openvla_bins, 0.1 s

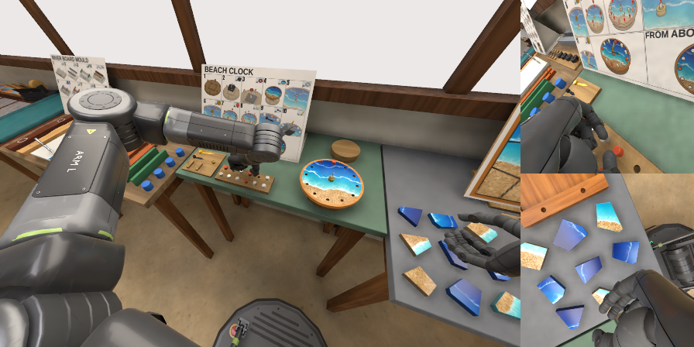R 406 106 345, -2 -19 98, 9 98 19, 20, tips 15 30 125, 21 65 125, 4 65 125, -13 65 121, -27 67 109. L -40 -9 595, 3 63 77, 68 55 -48, 7, tips 18 -31 106, 18 -62 107, 7 -43 74, -10 -40 66, -21 -39 59. Base. Camera 1255, -7 -66 -75

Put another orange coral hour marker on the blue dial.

128 128 128 128 128 128 55 128 128 128 128 128 128 128 128 128 128 128 128 128 128 128 129 131 132 128 128 128 19 128 128 128 128 128 128 128 128 128 128 128 128 128 128 128 128 128 128
